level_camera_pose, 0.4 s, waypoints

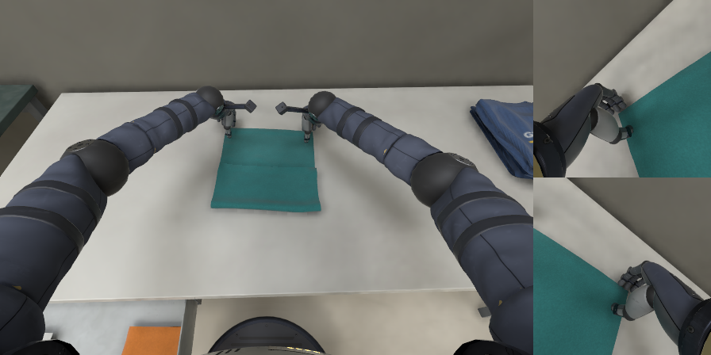R 131 591 610, 0 100 1, 7 -1 100, 37, tips 15 21 125, 21 73 125, 4 73 125, -12 73 122, -27 75 109. L -122 589 628, 0 100 2, -7 2 -100, 37, tips 15 -21 124, 21 -73 125, 4 -73 125, -13 -73 122, -28 -75 109. Base. Head 0 54. Camera 1409, 0 81 59, 100 0 0
R533648402500600501507499600037t500500500i500500500m500500500r500500500l500500500 L470647407500600502493502400037t500500500i500500500m500500500r500500500l500500500 B500500500 E500500

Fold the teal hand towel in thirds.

R533649402501600501507499600037t500500499 L470648407500600502493502400037 E500499
